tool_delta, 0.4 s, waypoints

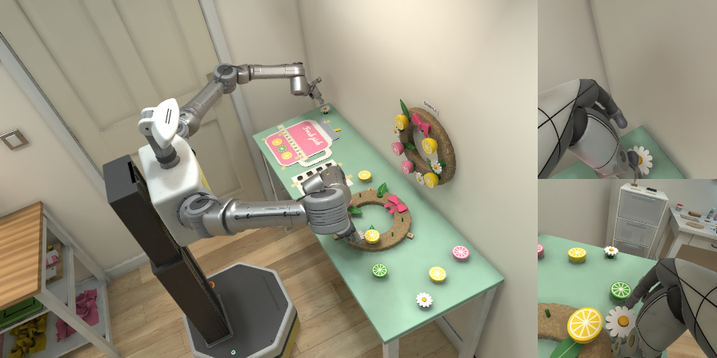R 51 1202 868, 37 93 8, 22 -1 -97, 27, tips 13 20 134, 17 78 135, 7 48 67, -11 47 60. L 3 1211 1726, 46 88 7, 15 0 -99, 21, tips 15 -24 122, 17 -77 123, 7 -47 80, -11 -43 71. Base. Camera 1301, -15 70 70, 98 21 0

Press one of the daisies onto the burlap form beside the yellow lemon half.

R494443509502500497485t501519497i502482496m500500500r500499500 L500500500500500500499t500499500i500500500m500500500r500500500 B500500500
